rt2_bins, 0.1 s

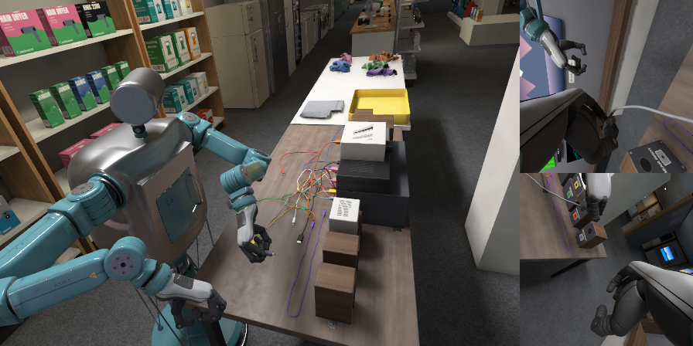R 428 -376 230, 12 -25 -96, 89 46 -1, 17, tips 17 24 107, 17 69 108, 7 44 74. L 501 -147 219, 63 0 -78, 0 100 1, 2, tips 18 -35 106, 19 -57 108, 7 -45 62. Base. Camera 741 -670 830, -34 78 -52, 94 33 -12

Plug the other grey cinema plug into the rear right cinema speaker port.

0 128 128 128 128 128 128 209 128 128 128 128 128 128 128 128 128 134 130 112 128 128 128 255 128 128 128 128 128 128 128 128 128 128 128 128
